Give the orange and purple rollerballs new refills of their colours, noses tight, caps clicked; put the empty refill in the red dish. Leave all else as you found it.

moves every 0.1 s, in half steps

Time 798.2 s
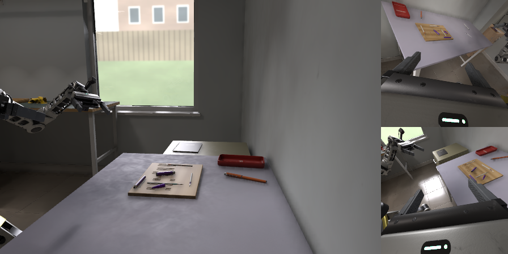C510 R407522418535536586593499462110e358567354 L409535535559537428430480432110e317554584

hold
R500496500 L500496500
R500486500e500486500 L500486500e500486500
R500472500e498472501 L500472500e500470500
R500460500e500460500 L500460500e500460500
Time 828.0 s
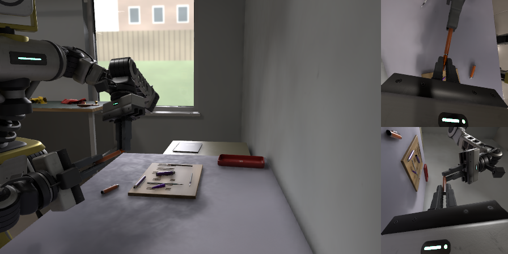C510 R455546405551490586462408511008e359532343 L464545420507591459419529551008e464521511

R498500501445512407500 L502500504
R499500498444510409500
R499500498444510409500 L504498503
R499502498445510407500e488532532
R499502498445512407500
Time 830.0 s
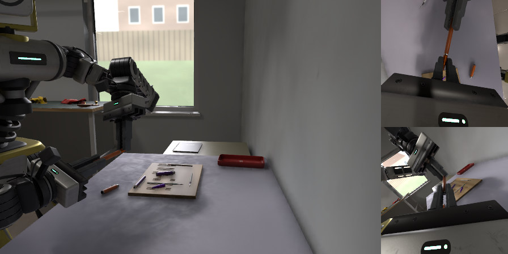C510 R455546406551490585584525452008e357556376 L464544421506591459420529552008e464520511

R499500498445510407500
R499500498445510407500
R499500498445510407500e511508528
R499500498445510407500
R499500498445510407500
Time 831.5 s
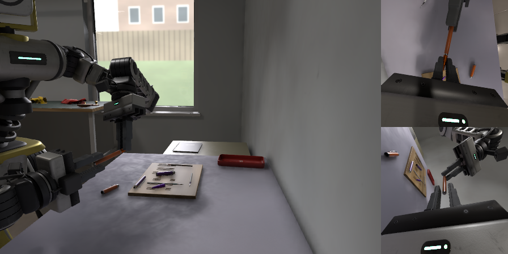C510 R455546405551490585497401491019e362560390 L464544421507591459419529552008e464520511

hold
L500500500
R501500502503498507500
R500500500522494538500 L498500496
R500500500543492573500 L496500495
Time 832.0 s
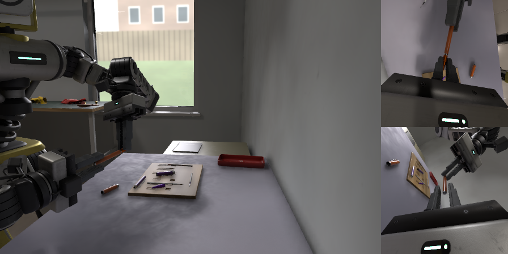C510 R455546405551490586516403480019e362560388 L464544421506591459420529552008e464520511

R500500500553490590500e491498486
R500500500557490593500 L499500498
R500500500557490593500
R498500501555490593500
R500500500554488592500
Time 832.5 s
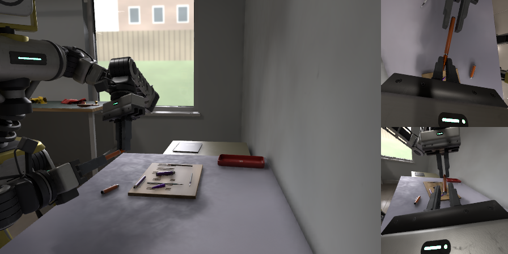C510 R455546405551490586580470449019e359559383 L464544420507591459420529552008e464520510

R500500500556490591500e493494481
R500500500555490593500
R500500500555490593500
R500498500555490593500
R500500500555490593500e493492477
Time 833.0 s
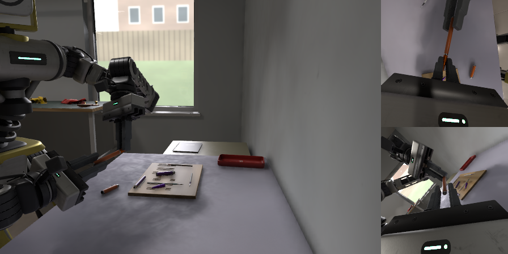C510 R455546405551491586569565466019e357556376 L464544420507591459420529552008e464520510

R500500500557488593500
R500500500557490593500
R499500498555490593500
R500500500554490592500
R500500500554488592500
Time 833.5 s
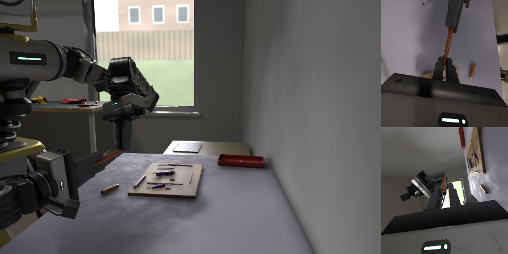C510 R455546405551490585492598516019e355553368 L464544420507591459420529552008e464520510

R500500500555488593500e497482470
R500500500555490593500
R500500500554490592500
R500500500554490592500
R499500498555490593500
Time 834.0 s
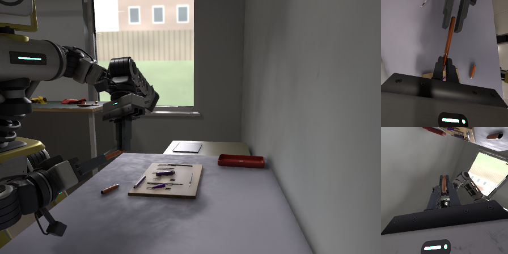C510 R455546405551490585423539550019e355547359 L464544420507591459420529552008e464520510

R500500500555488593500
R500500500555488593500e504478471
R500500500555490593500
R500498500554490592500
R500500500554490592500
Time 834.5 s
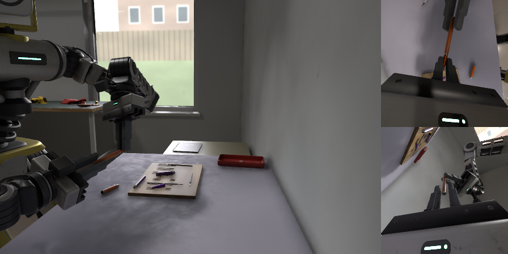C510 R455545405551490586427443537019e356540350 L464544420507591459420529552008e464520510

R500500500557490593500
R500500500557490593500
R500500500554488592500
R500500500554488592500
R500500500552490586500e516464473
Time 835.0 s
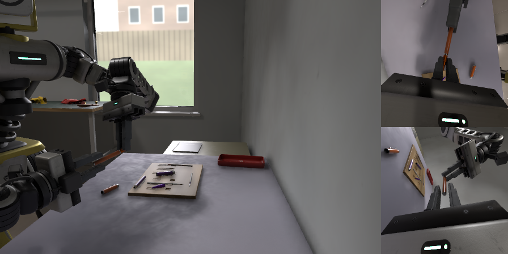C510 R455546405551490586499401489019e359532343 L464544420507591459420529552008e464520510

R500500500532494554500
R499500498511498519500
hold
hold
R501500502499500498481
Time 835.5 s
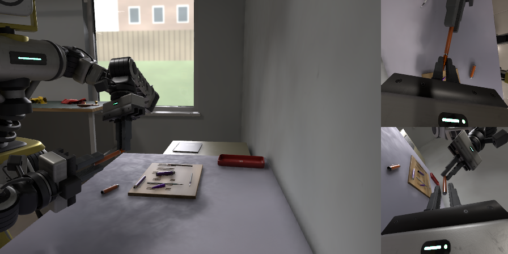C510 R455546405551490585516403479019e360528341 L464544420507591459420529552008e464520510

hold
R500500500e504492494
hold
L500500500
hold
hold
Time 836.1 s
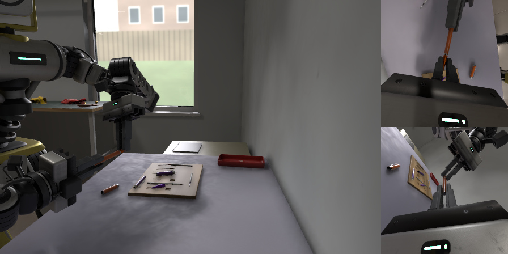C510 R455546405551490585515403480008e361528340 L464544420507591459420529552008e464520510

R500500500478504462500
R500500500454508425500 L501500502
R500500500446510408500
R500500500445510407500 L502500504
R499500498445510407500 L502500504501500497500
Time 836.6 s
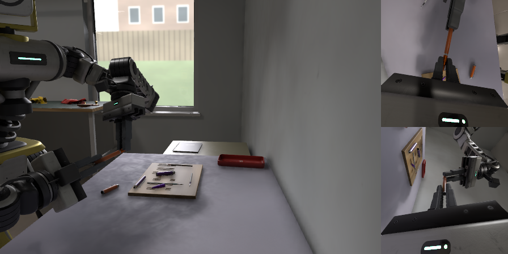C510 R455546405551490586447418522008e359532343 L464544421507591458419529551008e464521511

R499500498446510408500 L502500504
R499500498446510408500e487530528 L502500504502500499500
R499500498445512407500
R499502498445512407500
R499502498445512407500
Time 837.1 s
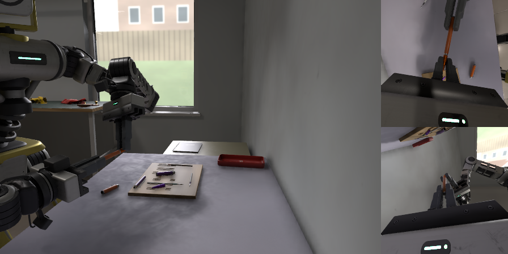C510 R455546406551490586414504551008e356540351 L464544421507591459420530552009e464520511

R499502498444512409500 L504500503
R499500498444512409500
R499500498445510407500e496530537
R499500498445510407500
R499502498446512408500
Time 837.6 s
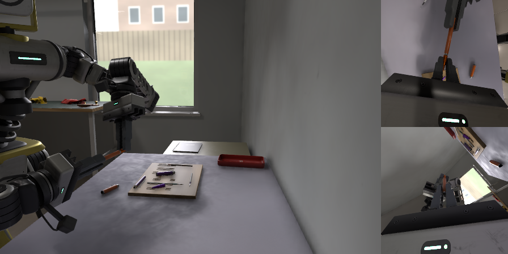C510 R455546406551490586462587532008e355547360 L464544421507591459420530552008e464520511

R498500496446512408500
R498500496445510407500
R499500498445510407500
R499502498445512407500
R499500498445512407500
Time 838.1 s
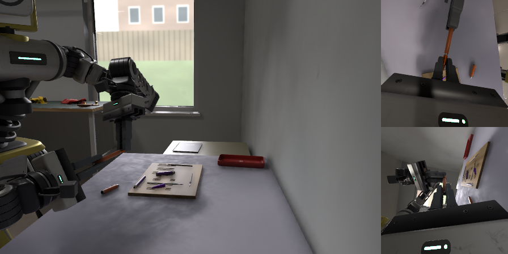C510 R455546406551490586546587483008e355553368 L464545421507591459420530552008e464520511

R498500496446510408500e506518537
R498500496446510408500
R499502498445510407500
R499502498445510407500
R499500498445512407500
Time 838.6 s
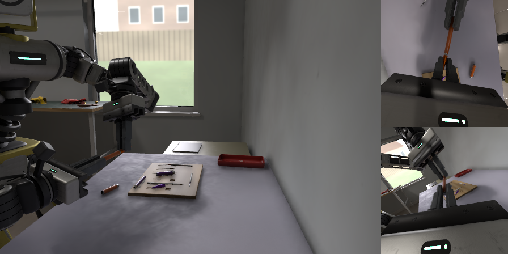C510 R455546406551490586586505450008e357557377 L464545421507591459420530552008e464520511

R499500498445512407500
R499500498445510407500
R501500497446510408500
R498500496443510407500e512508525
R498500496443510407500
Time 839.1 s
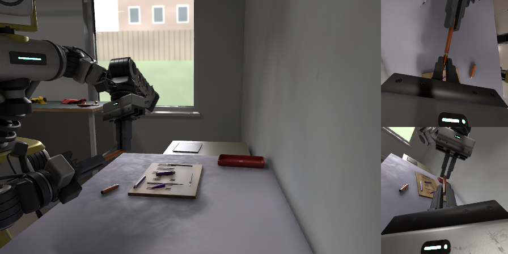C510 R455546405551490586545418464008e360559384 L464545421507591459420530551008e464520511

R499500498445510407500
R500500500450510413500
R501498502468506446500
R501498502489502481500
R500498500498500496500
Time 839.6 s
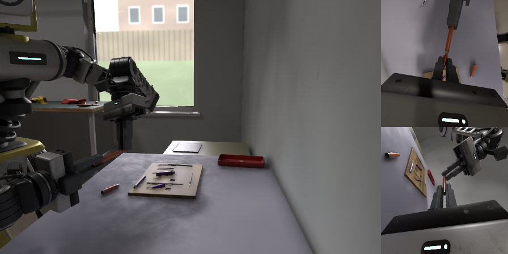C510 R455546405551490586497401490008e361560387 L464544421507591459420530552008e464520511

R500500500
R500500500503500505500 L501500502
R500500500521496534500 L509498515
R500500500540492565500 L521498534
R500500500549490581500e494496487 L534500555502504504500
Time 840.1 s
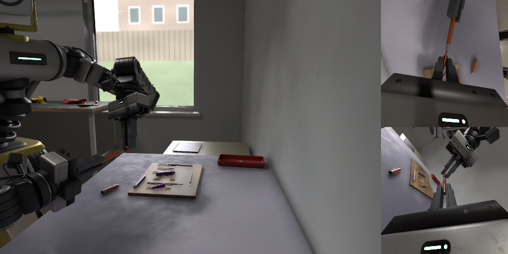C510 R455546405551490586529409472008e360559386 L467544426507591459420529552008e464520515

R500500500551490584500 L547508558504508505500
R501500502549490585500 L549536524507512506500
R500500500548490583500 L542564480508516507500
R501500497550492583500 L530576455510518511500
R500500500551492584500 L521576450509520515500
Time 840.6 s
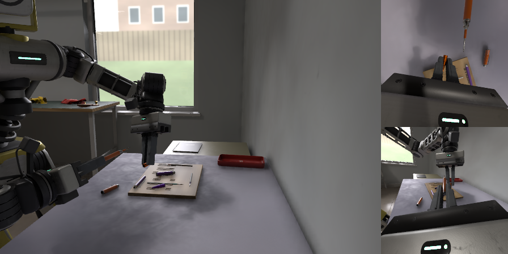C510 R455546405551490585582476448008e358558380 L478558426493594466426518565008e463520515

R498500501551490584500e493494481 L513570452506520522500
R500500500551490584500 L508566456505520524500
R500500500550490583500 L504562467504518522500
R500500500550490583500 L502556475503514521500
R500500500551490584500 L499546487502510514500
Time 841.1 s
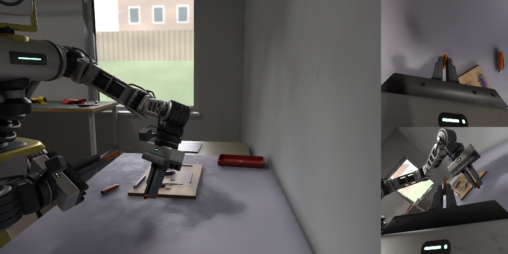C510 R455546405551490586571562466008e356555374 L479575416469591473435501576008e462522496

R500500500549490585500 L498534496501506506500
R500500500548490583500e495488476 L500526500
R500500500546492578500 L500520500500500500510
R500500500530496550500 L500510500
hold
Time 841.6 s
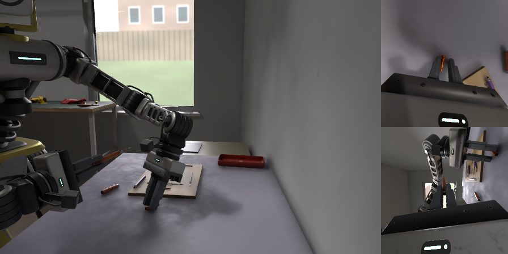C510 R455546405551490585520598499008e355552367 L479580416467590473437500578018e460524492

hold
hold
hold
L503480501499498498500
L504456505498496496500
L508434516498492486500e513492542
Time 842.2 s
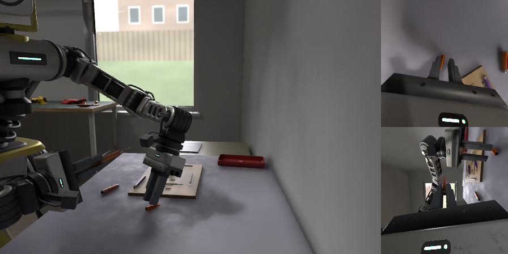C510 R455546405551490585521598499008e355552367 L480575416469591472436501577018e461523495

L511422528498488477500
L511424537497486470500
L511428537496486469500
L504426538494486469500
L498418538494486472500
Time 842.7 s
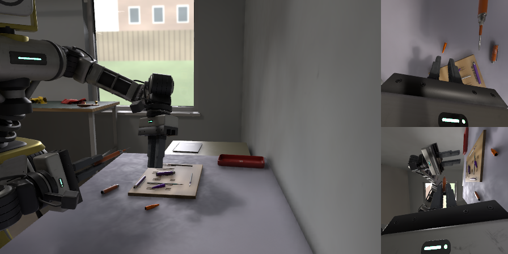C510 R455546405551490585521598499008e355552367 L482555426498594467430522568018e465518512

L483412534491486482500
L468410526490488494500
L444420504489490505500
L427440481489492514500
L423472459488494517500
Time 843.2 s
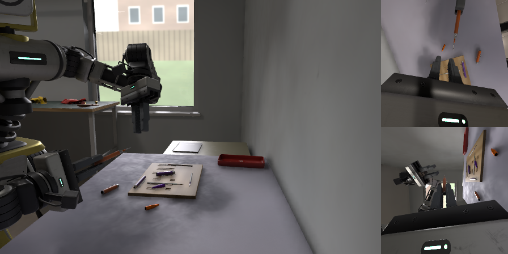C510 R455546405551490585521598499008e355552367 L471533429506591458423531557018e466513518

L431504448489494514500e494526459
L458528458493494508500e488534470
L486534476495496503500
L500524491497498499500
R500500500
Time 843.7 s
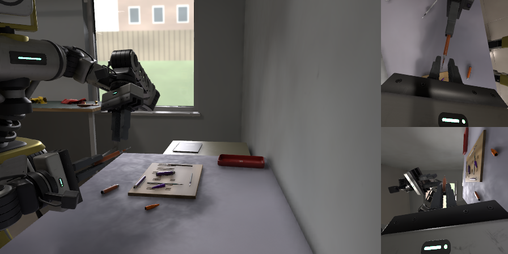C510 R455546405551490585521598499008e355552367 L462538421502588453419529551018e464519512

hold
hold
L504512500
L508524498500502500500
L508528498
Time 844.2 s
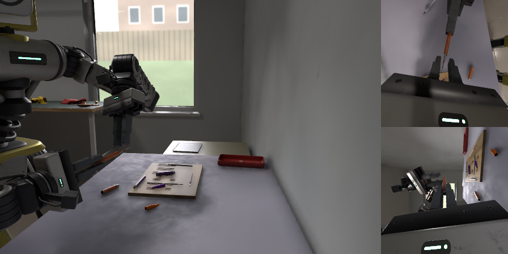C510 R455546405551490585521598499008e355552367 L463541420502588453420529552018e464520513

L508522498
L504514500
hold
hold
L499500498501500502481
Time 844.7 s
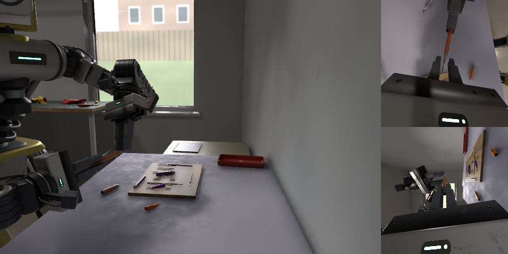C510 R455546405551490585521598499008e355552367 L463544420502588453420529552018e463522514

hold
L500498500
hold
hold
hold
L510498517
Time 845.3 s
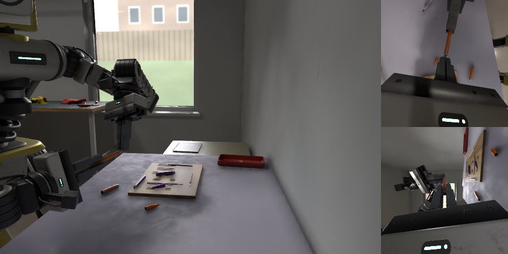C510 R455546405551490585521598499008e355552367 L463544420501588453420529552001e463521514

L522496538
L530494550
L533494555
L534494559
L534494559
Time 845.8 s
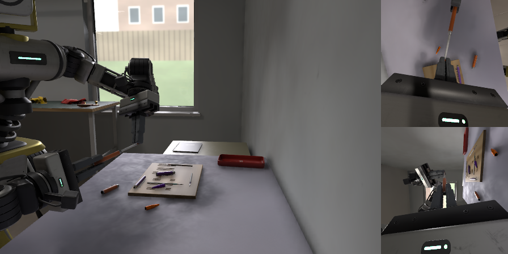C510 R455546405551490585521598499008e355552367 L471542433501588453419529552001e462519526

L536496554503488501500
L539498550506474504500
L541500549507466506500
L546502551508464503500
L548504550509464500500
